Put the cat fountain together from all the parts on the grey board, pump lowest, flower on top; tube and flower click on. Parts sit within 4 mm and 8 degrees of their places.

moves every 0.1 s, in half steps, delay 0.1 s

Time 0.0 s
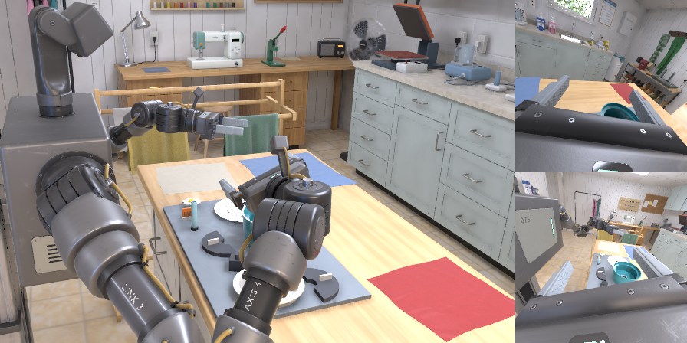C521 R497589481462507592585465538110e487621373 L492608614599507490491490401110e377638646

hold
R500496500 L500496500
R500486500e500486500 L500486500e500486500
R500472500e500470500 L500472500e498472499
R500460500e498458499 L500458500e498458499
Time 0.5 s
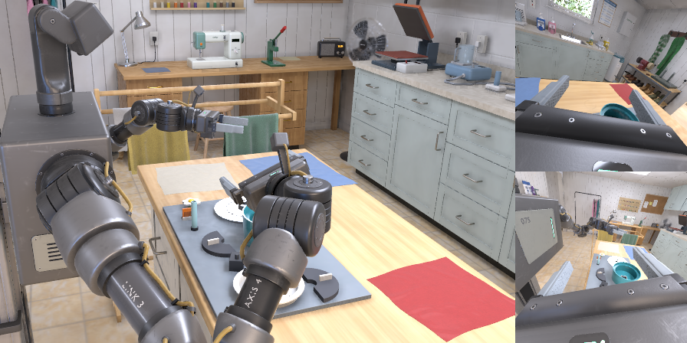C521 R497587481462507592585465538110e487620373 L492607614599507490491490401110e377637647

R498450499e502452501 L498448499e500448503
R498442499e504450501 L499442502e502442507
R500446500e504452501 L500448500e502448504
R500452500e502454501 L500454500e502452501
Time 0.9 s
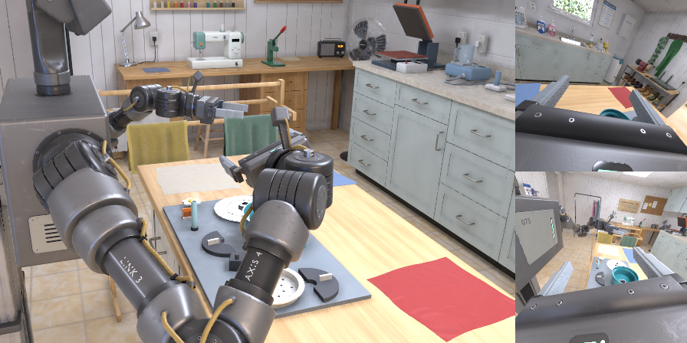C521 R497576481462507592585464538110e488611374 L492595615599507490491490401110e377627647

R500456500e500456500 L500456500e500456500
R500456500e500456500 L500456500e500456500
R500458500e500456500 L500458500e501458498
R500458500e500458500 L500458500e500458500
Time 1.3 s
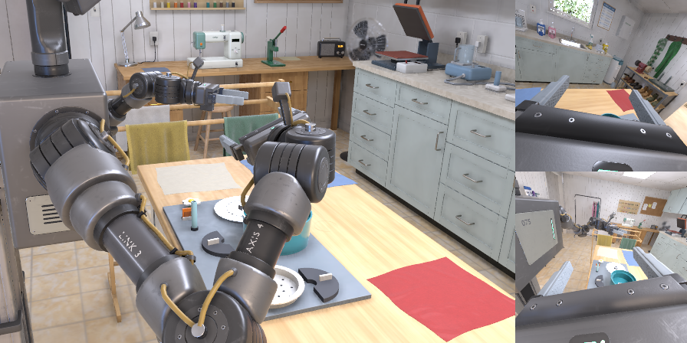C521 R497567481462507592585465538110e488601374 L492586614599507490491490401110e377617648

R500458500e500458500 L500456500e500458500
R500458500e500458500 L500458500e500458500
R500460500e498458499 L498460499e500460497
R500464500e497460498 L498466499e496466495
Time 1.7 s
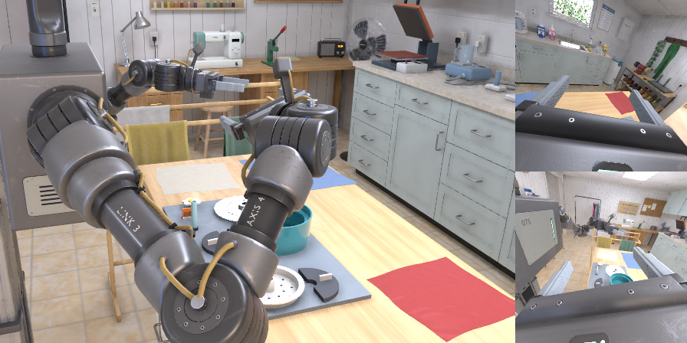C521 R497558481462507592585464538110e488592374 L492577614599507490491490401110e378608648

R500474500e494466498 L500474500e496476492
L500488500
hold
hold
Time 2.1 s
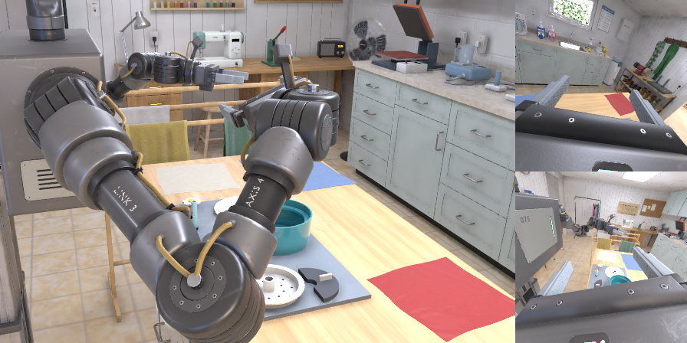C521 R497554481462507592585465538110e487586373 L492573614599507490491490401110e377603646

R500498500
hold
hold
B496500495
B485500481
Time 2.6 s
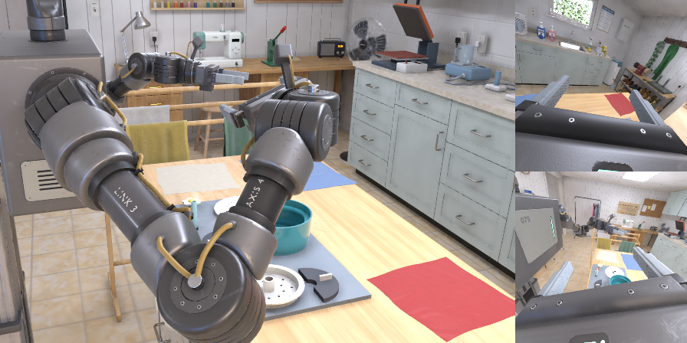C521 R497554481462507592585465538110e487586373 L492573614599507490491490401110e377603647

L498498499 B470501462
R489496492 L491494491 B459502448
B456502445
R488496493 B460502452
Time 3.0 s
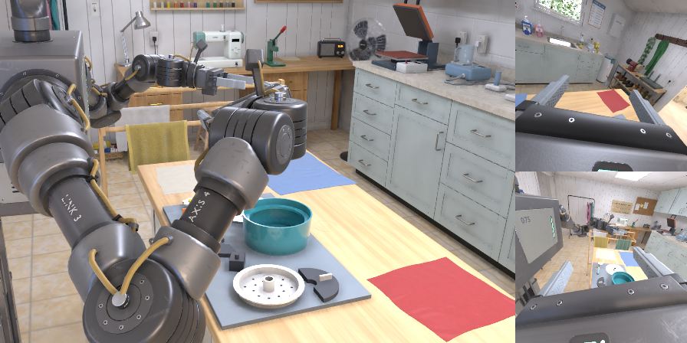C521 R485554467471507595589465529110e463586361 L494574601598507480481490402110e381604644

B471501465
B487500484
R518504513 L514508511
hold
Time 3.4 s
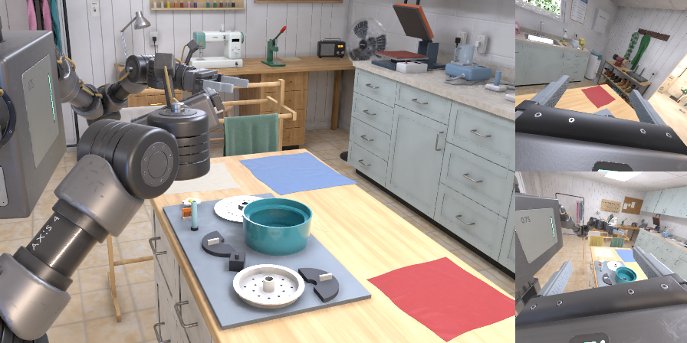C521 R466553452482507598591464519110e435586350 L489572584595507470470491405110e385604640

hold
L493496497
hold
hold
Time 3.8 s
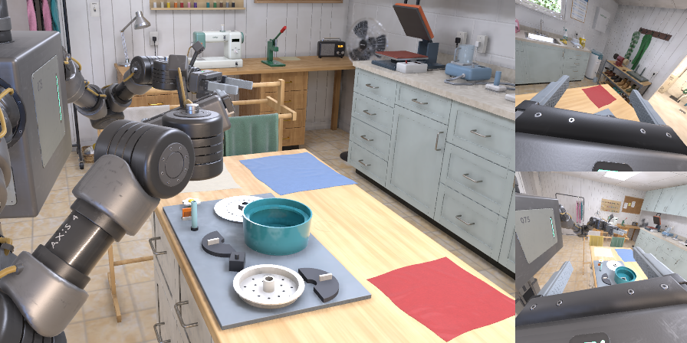C521 R469554454482507598592465520110e437586350 L492573585595507470471490405110e385603640

hold
hold
hold
hold
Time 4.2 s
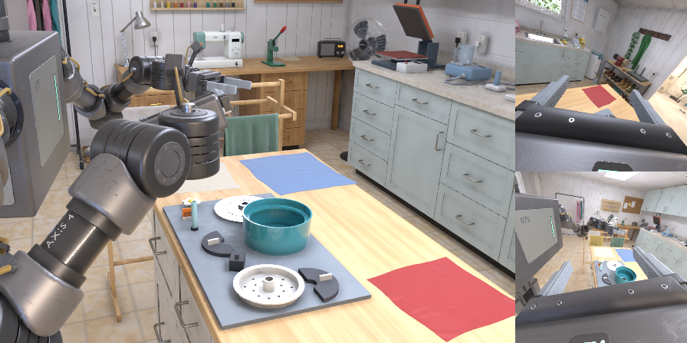C521 R469554454482507598591465520110e437586350 L491573585595507470471490405110e385603640

L498510499502498505460
L503526499504496511460
L507546499507492519460
L510562498509490527460
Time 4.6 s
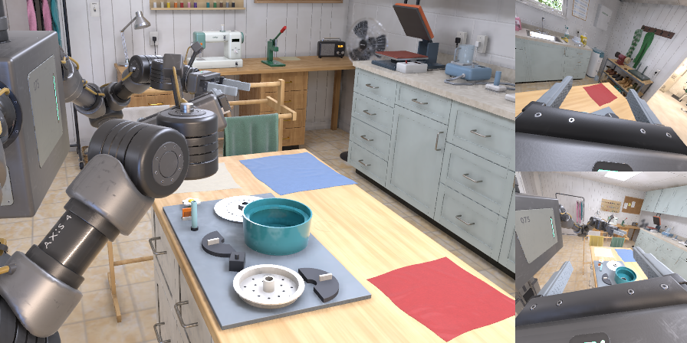C521 R468554453482507598591464520110e437586350 L491575585595511471472491404092e385602641

L508572497512488530462
L505576498511486532500
L505578498509486533500
L506578501508484535500
